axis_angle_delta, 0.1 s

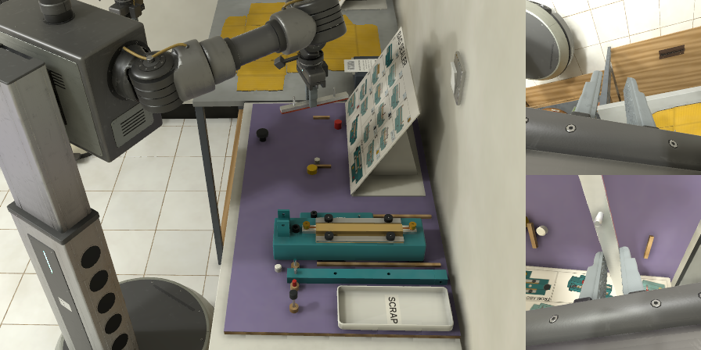R 578 -295 932, 1 0 -100, 60 80 1, 17. L 510 341 985, 0 0 -100, 99 11 0, 28. Base. Camera -687 -1150 1973, 58 49 -65, 60 -80 -6

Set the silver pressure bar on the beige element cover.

right position: -4.2 -4.6 2.7; rotation: -0.03 0.07 1.00 7.6; gripper: 0.0
left position: 0.0 0.0 0.0; rotation: 0.53 -0.85 -0.05 0.1
base: 0.0 0.0 0.0
